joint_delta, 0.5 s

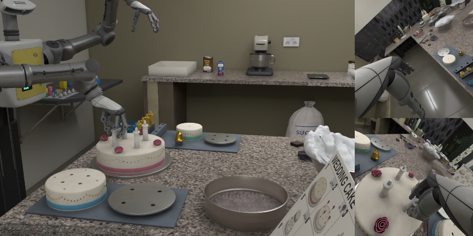R joints 67 70 -63 108 -122 68 -119, 627 -250 128, 0 0 -100, 100 -4 0, 23, tips 15 30 134, 26 68 136, 7 69 135, -11 46 62. L joints 64 87 -13 116 91 -103 45, 532 414 476, 0 0 -100, -100 0 0, 104, tips 9 10 133, 25 -112 135, 6 -113 135, -11 -113 131. Torso joints 729. Base. Camera 1167 -1494 547, -23 94 -26, 97 23 -1

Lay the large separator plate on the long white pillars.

R500500500500500500500516t499494500i500510500m500509500r500497509 B500500500
